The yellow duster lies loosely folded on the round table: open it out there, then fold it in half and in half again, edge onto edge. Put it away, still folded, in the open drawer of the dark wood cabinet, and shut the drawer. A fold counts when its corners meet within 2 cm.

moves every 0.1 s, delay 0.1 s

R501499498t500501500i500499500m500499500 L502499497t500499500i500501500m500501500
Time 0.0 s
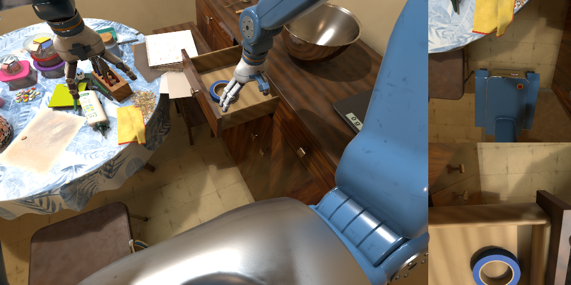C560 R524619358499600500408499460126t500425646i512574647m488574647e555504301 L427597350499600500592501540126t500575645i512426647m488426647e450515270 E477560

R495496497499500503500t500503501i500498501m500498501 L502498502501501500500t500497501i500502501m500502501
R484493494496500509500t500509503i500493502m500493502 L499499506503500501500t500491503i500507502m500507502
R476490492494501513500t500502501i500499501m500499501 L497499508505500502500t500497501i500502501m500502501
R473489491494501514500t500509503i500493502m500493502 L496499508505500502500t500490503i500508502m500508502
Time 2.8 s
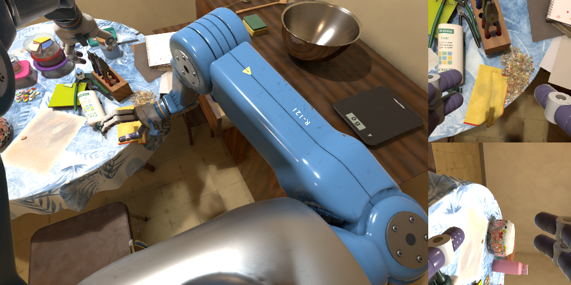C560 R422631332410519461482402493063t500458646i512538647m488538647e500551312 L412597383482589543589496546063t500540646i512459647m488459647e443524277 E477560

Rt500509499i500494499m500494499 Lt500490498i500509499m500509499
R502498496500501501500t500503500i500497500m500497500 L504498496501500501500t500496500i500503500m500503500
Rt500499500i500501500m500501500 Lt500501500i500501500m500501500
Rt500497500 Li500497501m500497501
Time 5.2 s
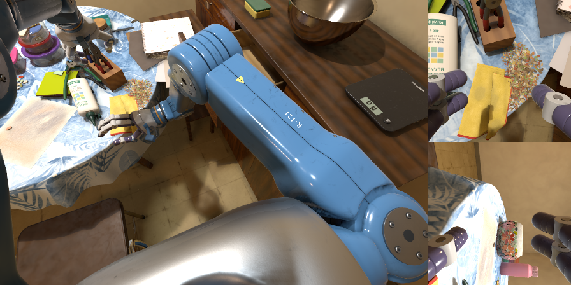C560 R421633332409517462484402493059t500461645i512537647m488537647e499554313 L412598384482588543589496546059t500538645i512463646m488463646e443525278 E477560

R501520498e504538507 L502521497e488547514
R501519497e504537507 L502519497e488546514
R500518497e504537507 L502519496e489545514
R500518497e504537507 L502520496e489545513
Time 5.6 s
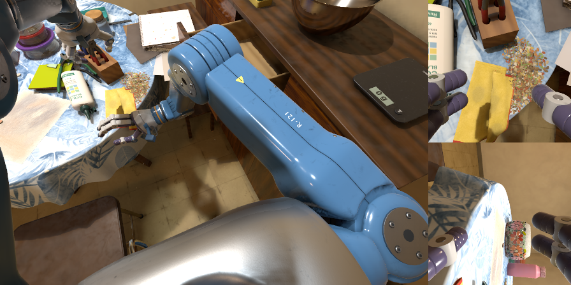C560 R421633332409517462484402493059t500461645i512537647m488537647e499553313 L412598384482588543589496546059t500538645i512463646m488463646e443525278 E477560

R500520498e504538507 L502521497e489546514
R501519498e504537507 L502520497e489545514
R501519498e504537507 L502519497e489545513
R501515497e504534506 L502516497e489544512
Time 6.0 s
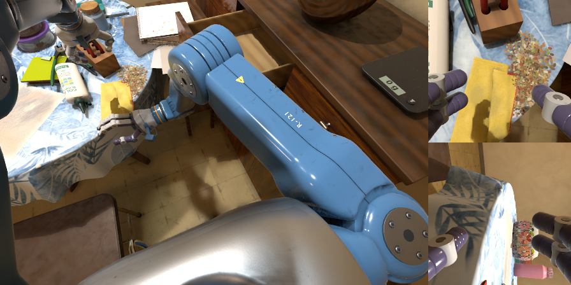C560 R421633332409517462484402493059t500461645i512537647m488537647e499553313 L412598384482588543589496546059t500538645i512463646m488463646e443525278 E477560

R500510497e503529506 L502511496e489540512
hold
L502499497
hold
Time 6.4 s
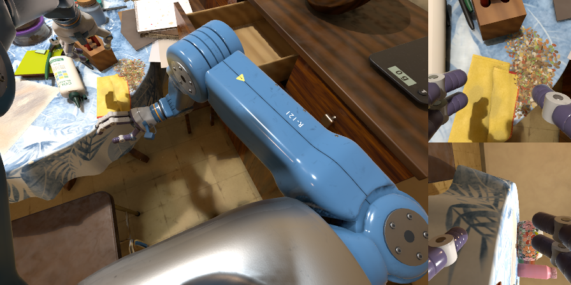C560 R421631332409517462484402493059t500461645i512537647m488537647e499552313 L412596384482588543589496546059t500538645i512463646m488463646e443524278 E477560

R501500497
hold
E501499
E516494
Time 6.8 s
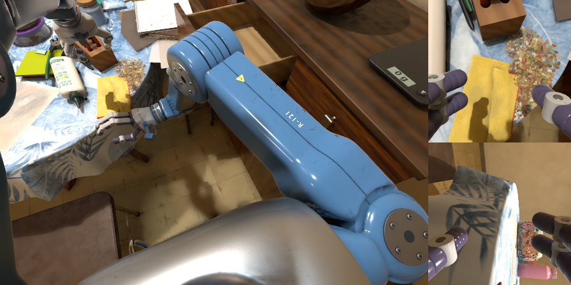C560 R421631332409517462484402493059t500461645i512537647m488537647e499552313 L412596384482588543589496545059t500538645i512463646m488463646e443524278 E477559

E545482
E577470
E600460
E603459
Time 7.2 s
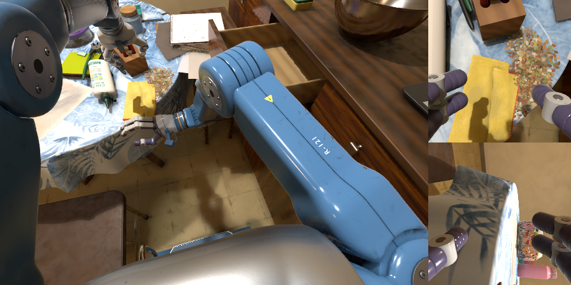C555 R448633347403517486483402497059t500461645i512537647m488537647e519554309 L452598399493588547598496522059t500538645i512463646m488463646e455526289 E492554

E584466
E552479
hold
hold
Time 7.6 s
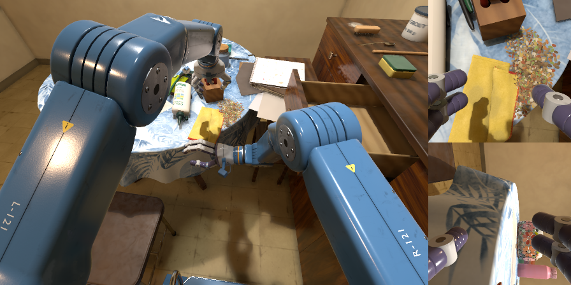C548 R483635355403517514483402502059t500461645i512537647m488537647e540556299 L501600404506588547600496493059t500538645i512463646m488463646e473528298 E508547

hold
hold
hold
hold
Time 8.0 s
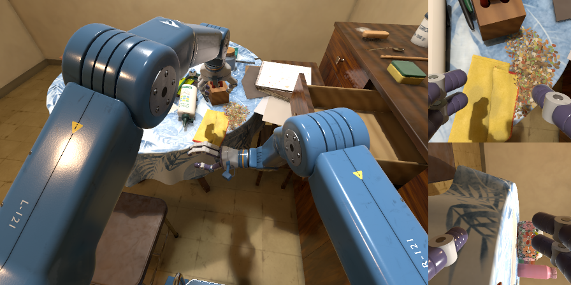C548 R484635355403517515483402503059t500461645i512537647m488537647e540556298 L503600404507588547600496492059t500538645i512463646m488463646e474528298 E509547

R499504497 L500504494499507501500t500499500i500501500m500501500
R499509497 L501509493498514503500
R499512497 L501511492498518504500t500496500i500503500m500503500
R500512497 L501511492497519504500t500498500
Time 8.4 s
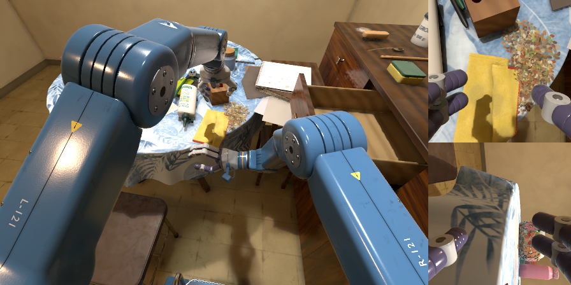C548 R484639355403517515483402503059t500461645i512537647m488537647e541559299 L503603403511590543597500477057t500537645i512463646m488463646e473529299 E509547

R500512496 L500511492497518504500t500495500i500504500m500504500
R499511496 L500511492498517504500t500499500i500500501m500500501
R498512496 L500511492498518504500t500496500i500503500m500503500
R499510496 L501511491497518504500t500499500i500501500m500501500
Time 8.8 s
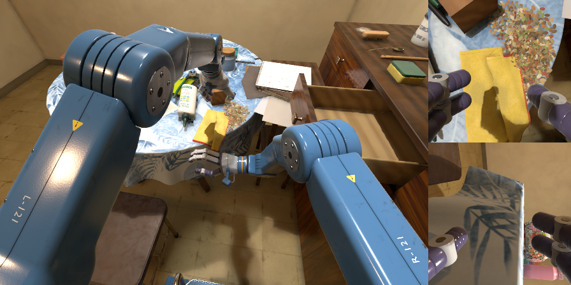C548 R484644354403517515483401502059t500461645i512537647m488537647e542564300 L504609401515592536588504452051t500534645i512466647m488466647e472531301 E509547

R499506496 L501510492497518504500t500496499i500503499m500503499
L501510492498518504500t500499500i500501500m500501500
L501511491498518503500t500496500i500503500m500503500
L501510491498518503500t500500501
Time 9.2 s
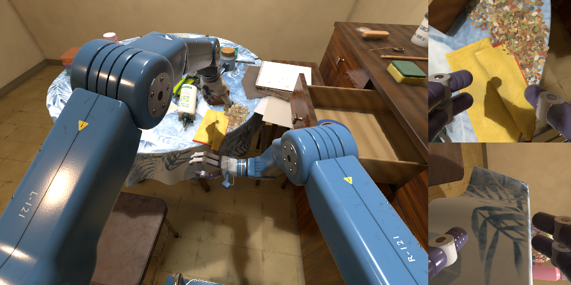C548 R484646354403517515483402503059t500461645i512537647m488537647e542565300 L504613399518594529572507431046t500531645i512468647m488468647e471534303 E509547

L500511491497517504500t500497500i500503500m500503500
L500510492497517504500t500499500i500501500m500501500
L500511491498518504500t500499500i500501500m500501500
L501511490498518504500t500499500
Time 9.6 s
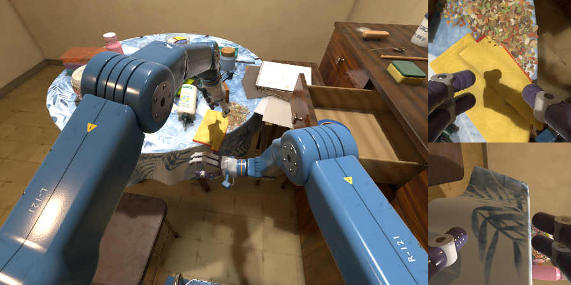C548 R484646354403517515483402503059t500461645i512537647m488537647e542565300 L504618397519596520552508415042t500529645i512470647m488470647e470540306 E509547

L501512488497518504500t500496499i500503499m500503499
L500512488497518504500t500499500i500503500m500503500
L499513487497517504500t500496500
L498514486496517504500t500500501i500502501m500502501
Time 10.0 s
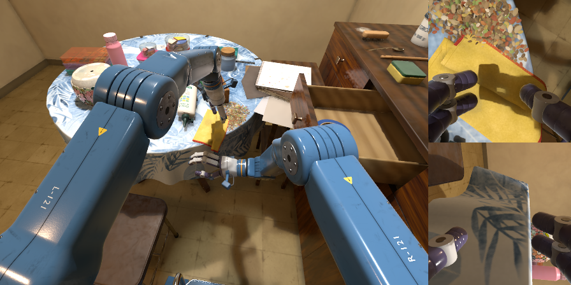C548 R484646354403517515483402503059t500461645i512537647m488537647e542565300 L505623395517598512528507404038t500527645i512473646m488473646e470546309 E509547

L499512486496517504500t500496500i500502500m500502500
L499508487498516504500t500501500i500501500m500501500
L498507485498510502500
hold
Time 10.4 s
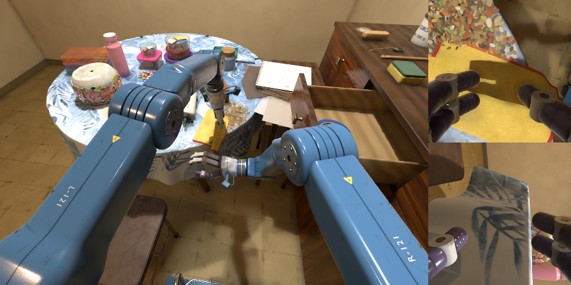C548 R484646354403517515483402503059t500461645i512537647m488537647e542565300 L506627393514599504507503400035t500526645i512474647m488474647e471554311 E509547

L496499488500501500500
hold
hold
hold
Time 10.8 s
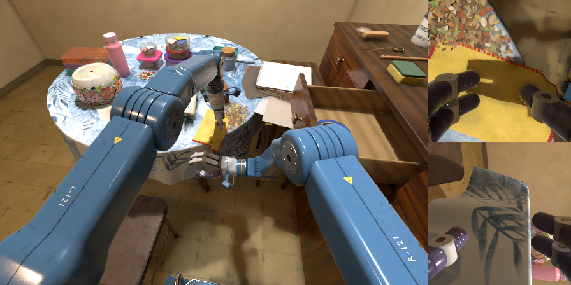C548 R484646354403517515483402503059t500461645i512537647m488537647e542565300 L505627393513599504506503400036t500527645i512474647m488474647e471555311 E509547

hold
L493524477497500501500
L496519486502500500500
L500508496505500499500
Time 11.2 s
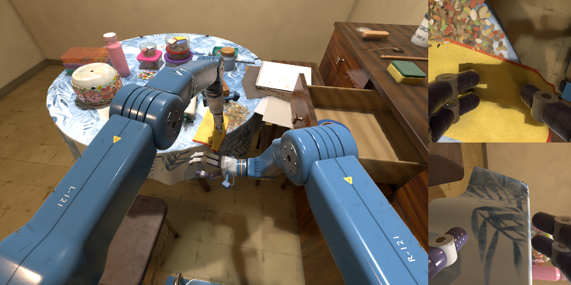C548 R484646354403517515483402503059t500461645i512537647m488537647e542565300 L505633391513599504506503400036t500527645i512474647m488474647e471552311 E509547

R500498498 L500504496
L499507491
L498504491
hold
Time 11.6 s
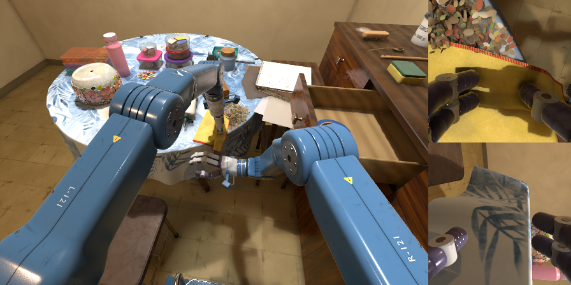C548 R484646354403517515483402503059t500461645i512537647m488537647e542566300 L505634393514599507506506400036t500527645i512474647m488474647e472553311 E509547

hold
hold
hold
hold
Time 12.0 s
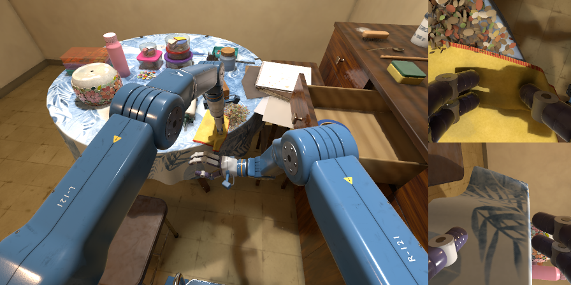C548 R484646354403517515483402503059t500461645i512537647m488537647e542566300 L505634393514599507506506400036t500527645i512474647m488474647e472553311 E509547

hold
hold
hold
hold
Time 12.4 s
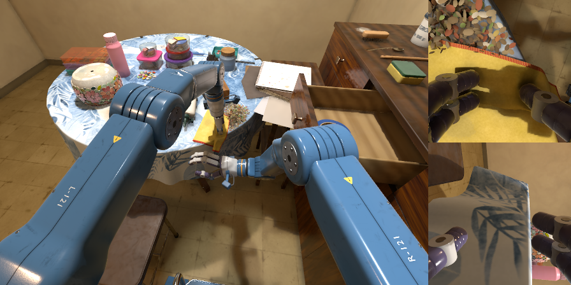C548 R484646354403517515483402503059t500461645i512537647m488537647e542566300 L505634393514599507506506400036t500527645i512474647m488474647e472553311 E509547

hold
hold
Lt500501501
hold
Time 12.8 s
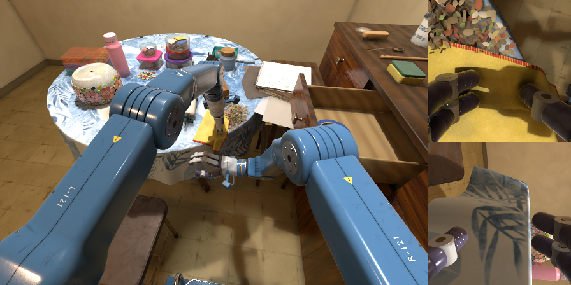C548 R484646354403517515483402503059t500461645i512537647m488537647e542566300 L505634393514599507506506400036t500527645i512474647m488474647e472553311 E509547

hold
hold
hold
hold
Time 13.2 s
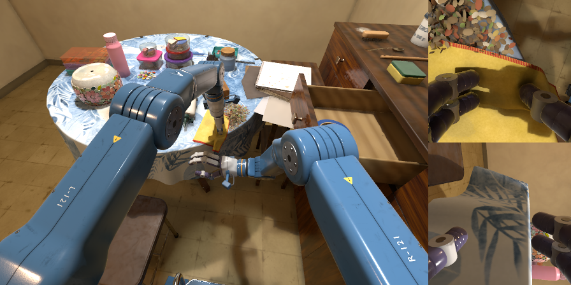C548 R484646354403517515483402503059t500461645i512537647m488537647e542566300 L505634393514599507506506400036t500527646i512474647m488474647e472553311 E509547

hold
hold
hold
hold
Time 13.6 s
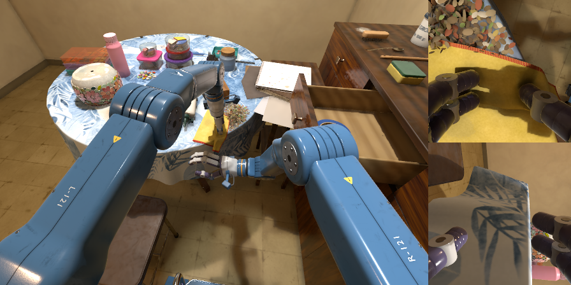C548 R484646354403517515483402503059t500461645i512537647m488537647e542566300 L505634393514599507506506400035t500527646i512474647m488474647e472553311 E509547

Lt500502500
hold
hold
hold
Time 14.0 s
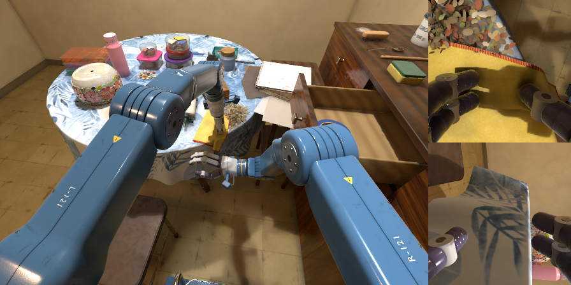C548 R484646354403517515483402503059t500461645i512537647m488537647e542566300 L505634393514599507506506400036t500527645i512474647m488474647e472553311 E509547

Lt500502501
hold
hold
hold
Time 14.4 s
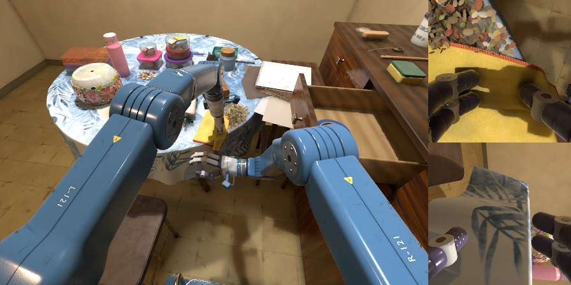C548 R484646354403517515483402503059t500461645i512537647m488537647e542566300 L505634393514599507506506400036t500527645i512474647m488474647e472553311 E509547

hold
hold
hold
hold
